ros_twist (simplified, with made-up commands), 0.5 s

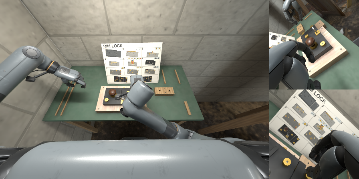R 420 -4 1016, 19 -1 -98, 98 6 19, 19, tips 17 29 123, 25 65 125, 6 64 124, -13 40 66. L 437 332 1010, 0 1 -100, 1 100 1, 27, tips 17 -16 108, 27 -76 109, 6 -43 75, -13 -40 66. Base. Camera 121 -1 1454, 55 -1 -84, -1 -100 0

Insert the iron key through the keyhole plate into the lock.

right_twist: {linear: {x: 0.098, y: -0.176, z: 0.058}, angular: {x: -0.01, y: 0.29, z: 0.33}}
right_gripper: {position: 0.019}
right_thumb: {thumb_x: 0.000, thumb_y: 0.000, thumb_z: 0.000}
right_index: {index_x: 0.000, index_y: 0.000, index_z: 0.000}
right_middle: {middle_x: 0.000, middle_y: 0.000, middle_z: 0.000}
right_ring: {ring_x: 0.000, ring_y: 0.000, ring_z: 0.000}
left_twist: {linear: {x: 0.000, y: 0.000, z: 0.000}, angular: {x: 0.00, y: 0.00, z: 0.00}}
left_gripper: {position: 0.027}
left_thumb: {thumb_x: 0.000, thumb_y: 0.000, thumb_z: 0.000}
left_index: {index_x: 0.000, index_y: 0.000, index_z: 0.000}
left_middle: {middle_x: 0.000, middle_y: 0.000, middle_z: 0.000}
left_ring: {ring_x: 0.000, ring_y: 0.000, ring_z: 0.000}
cmd_vel: {linear: {x: 0.000, y: 0.000}, angular: {z: 0.000}}
